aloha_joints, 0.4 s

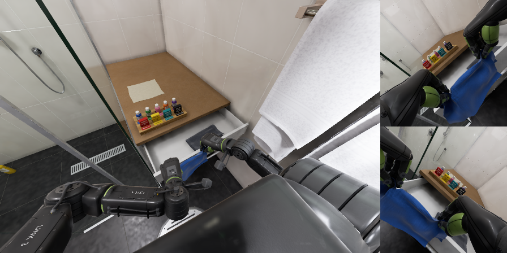R joints -25 36 2 135 32 -52 4, 353 -230 880, 22 12 -97, 91 33 25, 0, tips 15 39 124, 22 51 126, 4 50 125, -13 47 122, -27 49 109. L joints 53 7 -106 121 -5 -107 102, 316 -71 880, 27 -8 -96, -95 11 -28, 0, tips 15 -40 125, 22 -53 126, 2 -50 126, -13 -47 121, -28 -49 109. Torso joints 474. Base. Head -25 50. Camera 91 -35 1439, 58 -27 -77, -42 -91 0
[0.920, 0.121, -1.858, 2.105, -0.081, -1.863, 1.785, 0.00, 0.015, -0.040, 0.125, 0.022, -0.053, 0.126, 0.002, -0.050, 0.126, -0.013, -0.047, 0.121, -0.028, -0.049, 0.109, -0.435, 0.621, 0.039, 2.352, 0.566, -0.908, 0.074, 0.00, 0.015, 0.039, 0.124, 0.022, 0.051, 0.126, 0.004, 0.050, 0.125, -0.013, 0.047, 0.122, -0.027, 0.049, 0.109, 0.474, 0.000, 0.000, 0.000, -0.437, 0.872]

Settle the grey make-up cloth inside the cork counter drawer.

[0.769, 0.086, -1.849, 2.037, -0.209, -1.921, 1.770, 0.00, 0.019, -0.076, 0.107, 0.019, -0.029, 0.115, 0.004, -0.040, 0.120, -0.013, -0.048, 0.122, -0.028, -0.050, 0.109, -0.490, 0.659, 0.034, 2.305, 0.648, -0.799, -0.029, 0.00, 0.020, 0.072, 0.107, 0.019, 0.030, 0.116, 0.005, 0.042, 0.120, -0.013, 0.047, 0.122, -0.027, 0.049, 0.109, 0.474, 0.000, 0.000, 0.000, -0.440, 0.872]
